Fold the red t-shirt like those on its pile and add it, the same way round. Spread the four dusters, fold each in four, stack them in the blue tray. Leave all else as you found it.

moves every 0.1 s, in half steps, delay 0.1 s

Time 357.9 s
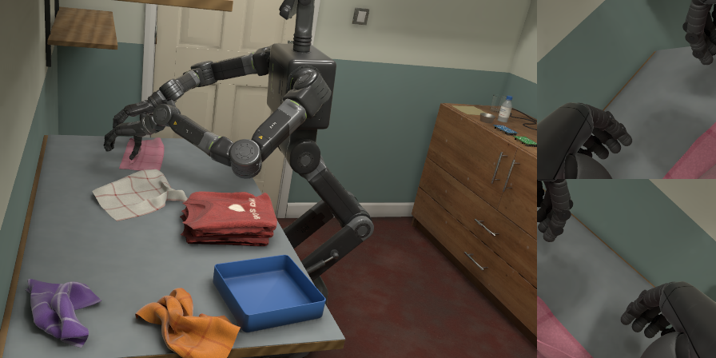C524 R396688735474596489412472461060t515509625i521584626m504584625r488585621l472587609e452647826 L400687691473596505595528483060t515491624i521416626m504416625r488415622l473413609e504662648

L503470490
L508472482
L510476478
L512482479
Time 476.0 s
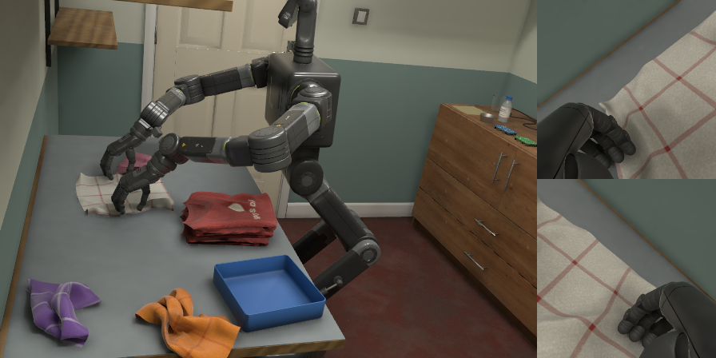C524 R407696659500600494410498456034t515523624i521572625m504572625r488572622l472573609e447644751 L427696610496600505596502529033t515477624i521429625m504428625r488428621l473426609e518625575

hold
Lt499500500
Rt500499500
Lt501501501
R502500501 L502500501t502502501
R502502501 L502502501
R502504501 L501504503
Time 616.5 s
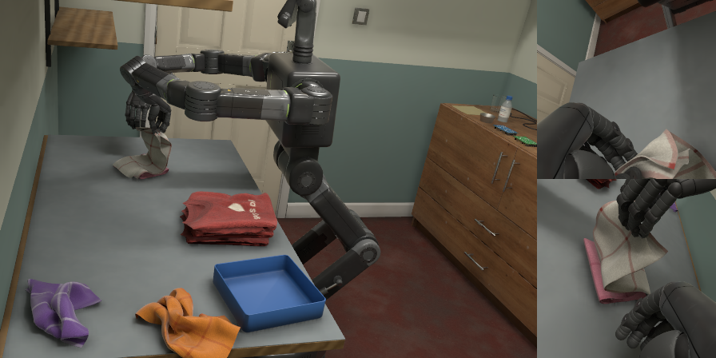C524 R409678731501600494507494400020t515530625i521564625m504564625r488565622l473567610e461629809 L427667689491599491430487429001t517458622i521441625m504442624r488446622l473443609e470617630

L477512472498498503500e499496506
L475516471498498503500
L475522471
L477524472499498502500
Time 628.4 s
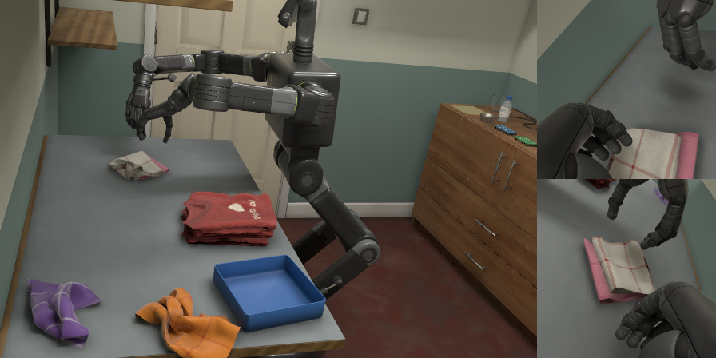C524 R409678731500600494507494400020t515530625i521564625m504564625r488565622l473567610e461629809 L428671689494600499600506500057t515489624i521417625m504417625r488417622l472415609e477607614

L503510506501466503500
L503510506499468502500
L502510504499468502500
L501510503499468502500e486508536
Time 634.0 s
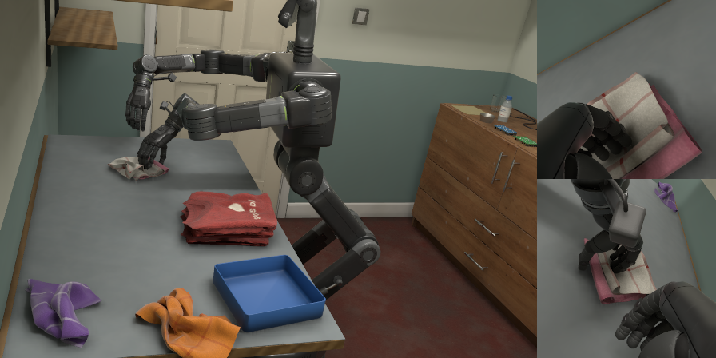C524 R409678731500600494507494400020t515530625i521564625m504564625r488565622l473567610e461629809 L426695692495600496571506570057t515489624i520418625m504417625r488418622l472416609e471635637

Lt500495500i500503500r500504500l500504500
L500502496t500490499i500506500m500504500r500504500l500504500
L500504496500500500500t500499500i500501500m500501500r500501500l500502500
L500502496t500494499i500505500m500503500r500503500l500503500
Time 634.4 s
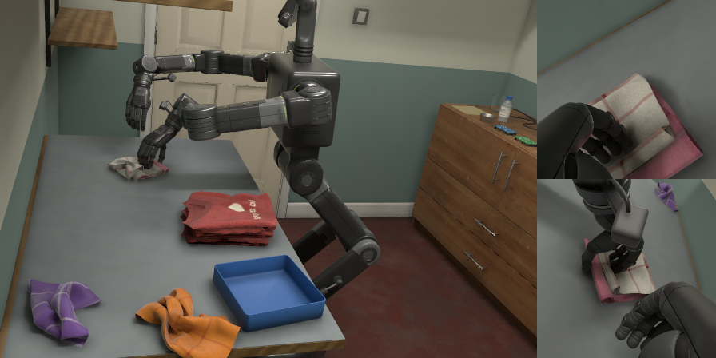C524 R409678731501600494507494400020t515530625i521564625m504564625r488565622l473567610e461629809 L426695691496600496571506570049t515483624i521420625m504420625r488422622l472421609e471635637

L502502497t500503500i500502500r500499500l500499500
L500502496t500500501m500502500r500501500l500501500
L500502496500502500500t500499500m500500501r500503500l500503500
L500502496t500492499i500504500m500501500
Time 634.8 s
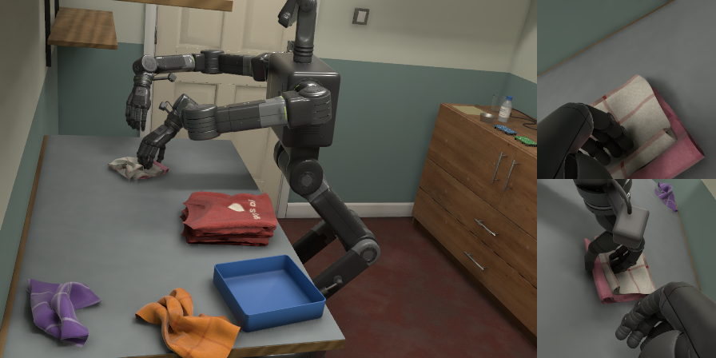C524 R409678731500600494507494400020t515530625i521564625m504564625r488565622l473567610e461629809 L426695691495600495571507570045t515482624i521422625m504422625r488424622l472422610e471635637

L500502496500500500500t500499500m500503500r500501500l500501500
L499502495t500494499m500502500r500502500l500502500
L499502495500500500500t500501500i500501500r500500499l501500500
Lt500498500i500501500r500503500l500503500
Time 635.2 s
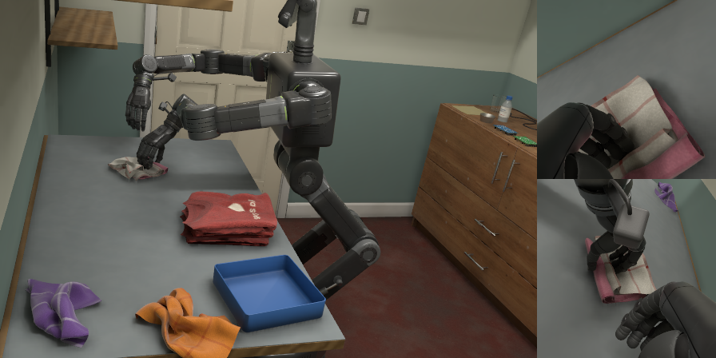C524 R409678731500600494507494400020t515530625i521564625m504564625r488565622l473567610e461629809 L425695690495600495571508570038t515478624i521425625m504425625r488427622l472425610e471635637

L500504496500500500500t501490499i500505500m500502500
L499502495t500498500i500504500m500504500
L499502495500500500500i500504500r500501500
Lt500498500i500501500m500500501r500502500l500502500
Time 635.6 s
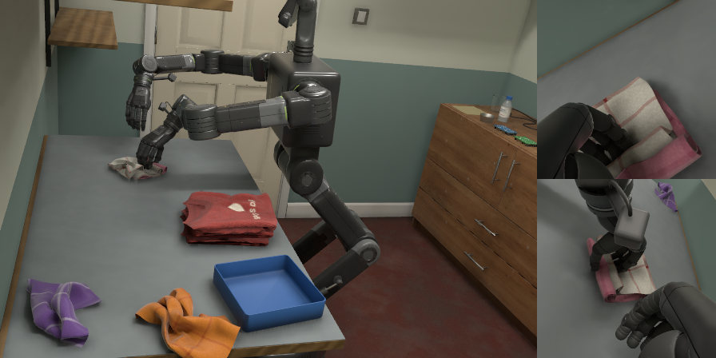C524 R410678731500600494507494400020t515530625i521564625m504564625r488565622l473567610e461629809 L425695690494600494571508570033t515476624i521427625m504427625r488429622l472427610e471635636

L500502496t501489498i500504499m500501500
Lt500499500i501500500m500500501
Lt500492498i500505499m500503499r500503500l500503500
Lt499502500i500500501m500502500r500499500l500499500
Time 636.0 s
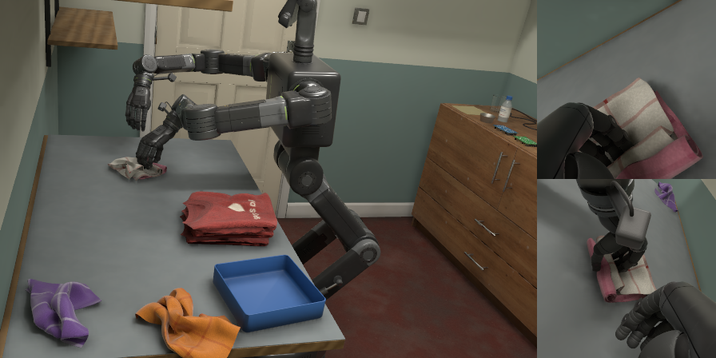C524 R410678731500600494507494400020t515530625i521564625m504564625r488565622l473567610e461629809 L424695690494600494571508570031t515475624i521429625m504428625r488431622l472429610e471635636

Lt500497500m500501500r500501500l500501500
Lt501490499i500503500m500502500r500501500
Lt501484496i500506498m500503499l501502500
Lt499500500i500501500m500500501
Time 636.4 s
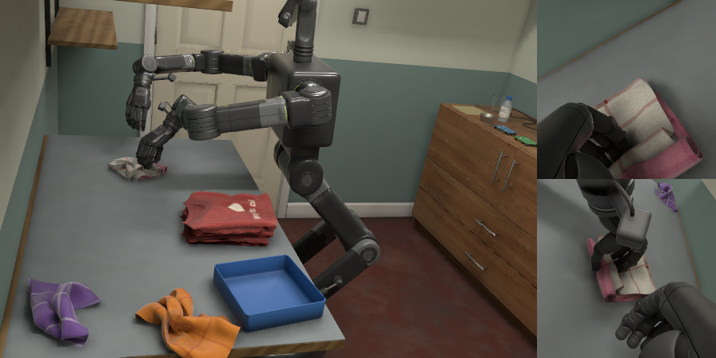C524 R410678731500600494507494400020t515530625i521564625m504564625r488565622l473567610e461629809 L424695690494600494571508570028t515473624i521430625m504430625r488432622l472430610e471635636

L500504496499498502500t499504501i500501501m500501501r500499500l500499500
L500502493t500504501i500499501m500500501r500501500l500500499
L501502494497500501500t501494499i500501500m500501500r500502500l500502500
L499502495t500498500i500502500m500502500l500502500
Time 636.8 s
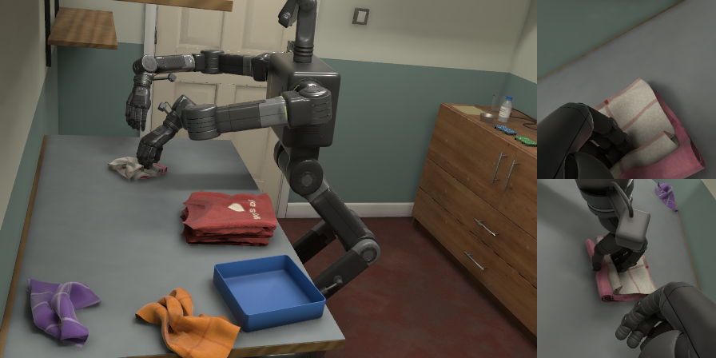C524 R409678731500600494507494400020t515530625i521564625m504564625r488565622l473567610e461629809 L424695690493600494571509570027t515474624i521433625m504432625r488432622l472431609e471635637

L499502495499500502500t500495499i500502500m500501500r500504500l500504500
L500502493t501487497i500506499m500503500
L500502493499500502500t500496500i500502501r500501500l500501500
Lt501492498i500503499m500501500r500502500l500502500
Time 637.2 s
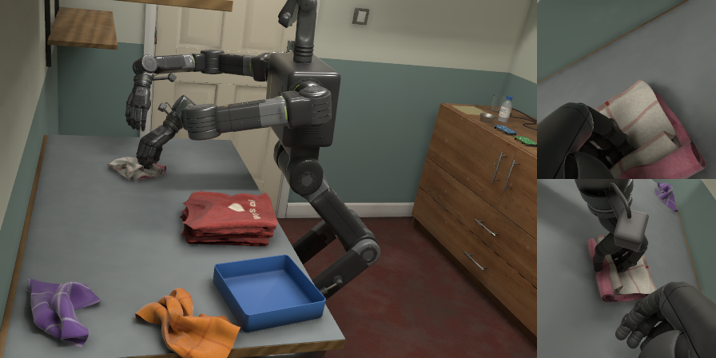C524 R410678731500600494507494400020t515530625i521564625m504564625r488565622l473567610e461629809 L424695689492599493571511570023t515473624i521435625m504434625r488437622l472435609e471635636

L497502494497500501500t500501500i500501500m500501500r500501500l500501500
Lt500499500i500504500m500504501r500502500l500502500
L498502492499498502500t500499500
L500502493499498502500i500504500m500504500r500503500l500503500
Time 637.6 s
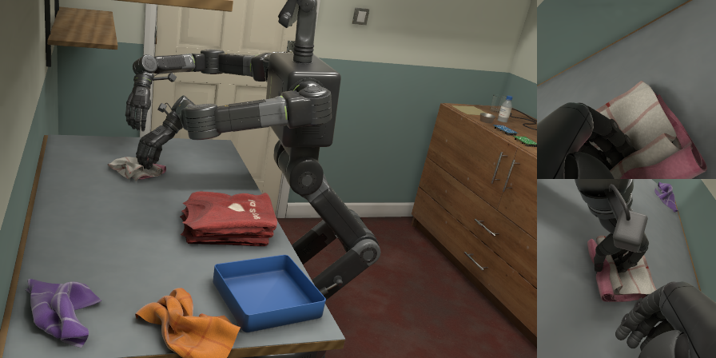C524 R410678731500600494507494400020t515530625i521564625m504564625r488565622l473567610e461629809 L423695689491599492571512569023t515475625i521437625m504437625r488438622l472436609e471635637

L500502493499500502500t501488498i500503499m500502499r500505500l500505500
L499502495497500501500t502478494i500508497m500504498
Lt501490498i500503499m500502499
L500502496t502483495i500508498m500504499r500503500l500503500
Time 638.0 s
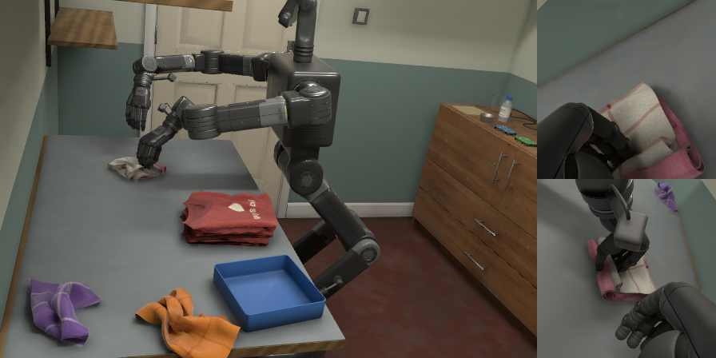C524 R410678731500600494507494400020t515530625i521564625m504564625r488565622l473567610e461629809 L423695688491599491571513569012t515468624i521442624m504441624r488443622l472441609e471635637

Lt500503501i500499501m500500501r500498499l500497500
Lt501493498i500501499m500501500r500502499l500501500
Lt502481494i499507497m500503499l500501500
Lt501495499i500501500m500501500r500502500
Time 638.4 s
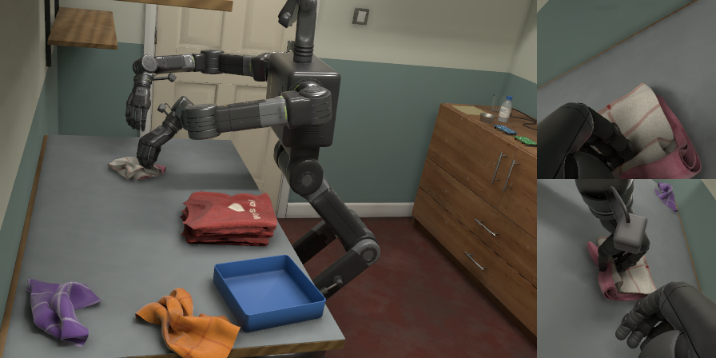C524 R409678731500600494507494400020t515530625i521564625m504564625r488565622l473567610e461629809 L423695688490599491571513569011t515468624i521442624m504442624r488443621l472441609e471635637

Lt500502501i500497501m500500501
Li500496501m500503501r500505500l500505500
Li500496501m500504501
Lm500505500r500505500l501506500
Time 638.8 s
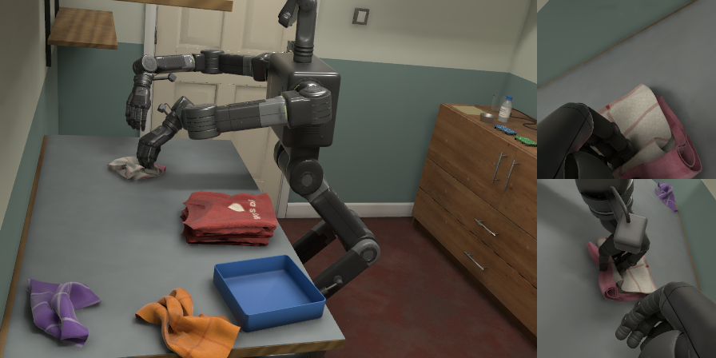C524 R409678731500600494507494400020t515530625i521564625m504564625r488565622l473567610e461629809 L423695688490599490571514569011t515468624i521441625m504443625r487446622l472445609e471634637

Lm500506500r500506500l501505500
L504502498m500506499
Lm500504499
Lt501486497i500506499m501504498r500499499l500497500
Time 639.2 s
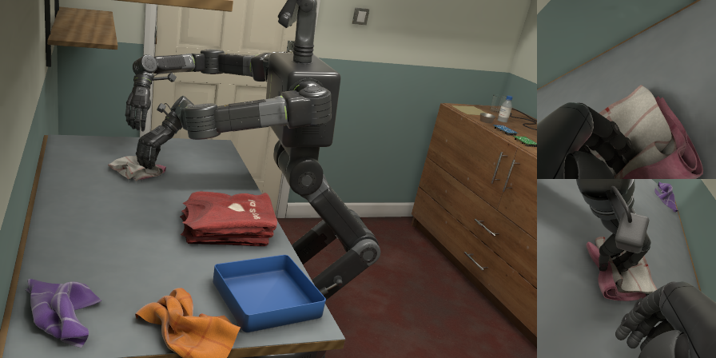C524 R409678731500600494507494400020t515530625i521564625m504564625r488565622l473567610e461629809 L423694688490599490571514570012t515470625i521439625m504447626r487451623l473451609e471634637

Lt500496500i500502500m500502499r500502499l500499500
L503502499t500498500i500505500l500501500
Li500504500m500502499l500502500
Li500505500
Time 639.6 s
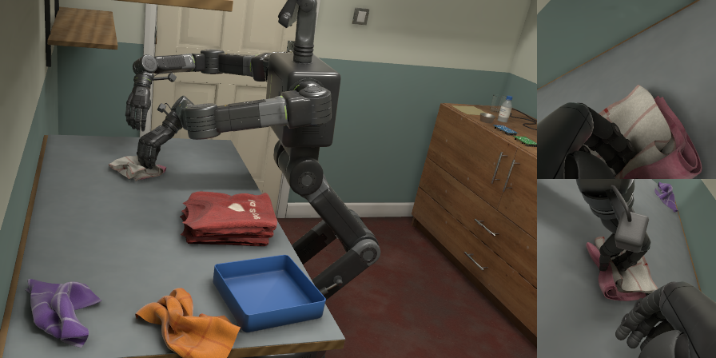C524 R410678731500600494507494400020t515530625i521564625m504564625r488565622l473567610e461629809 L423694688490599490571514569009t515469625i521443626m503447626r487451622l472450609e471634637

Li500506500
Li500506500
L504502498i500507499
Lt501490498i500506498m500503499
